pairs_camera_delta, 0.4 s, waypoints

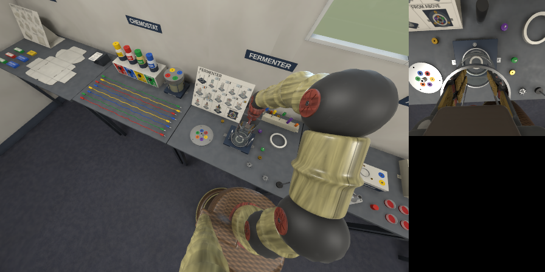R 254 -37 873, 0 45 89, 90 39 -20, 55. Base. Camera 1721, 0 -44 -90

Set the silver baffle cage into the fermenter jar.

position x=+0 y=+18 z=+37 rotation rx=+0.7 ry=-0.3 rz=-0.5 grip=+5 | base forward=+0 left=+0 turn_left=+0.1
